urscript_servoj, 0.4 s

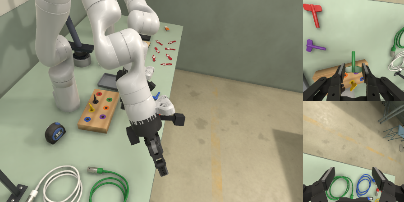R joints -23 19 20 114 -27 17 82, 480 -659 211, 42 -32 -85, 21 -88 44, 85. L joints 60 67 -16 32 2 71 122, 328 -372 119, -13 -26 -96, -10 -96 27, 41. Camera 442 -947 717, -2 71 -71, 99 11 9
servoj([-0.4013, 0.3370, 0.3494, 1.9878, -0.4730, 0.3029, 1.4254]) # right
rq_move(0) # right
servoj([1.0428, 1.1612, -0.2806, 0.5648, 0.0305, 1.2455, 2.1222]) # left
rq_move(133) # left

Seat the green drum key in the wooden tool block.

servoj([0.8836, 1.1572, -0.4079, 0.7046, -0.1770, 1.2920, 1.9655]) # left
rq_move(156) # left
